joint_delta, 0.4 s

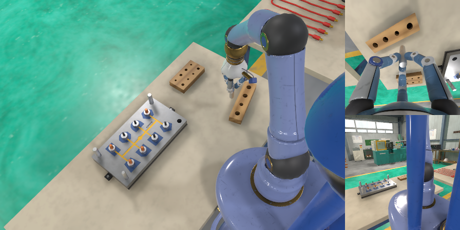R joints 36 20 1 118 0 42 -83, 378 -229 979, 0 0 -100, 68 74 0, 12, tips 0 -13 146, 12 6 147, -13 7 146. Torso joints 586. Base. Camera -5 428 1965, 41 -36 -84, -76 -64 -10

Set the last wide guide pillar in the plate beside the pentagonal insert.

R312507501490502501845488t500514492i479488486m520488487 B500500500
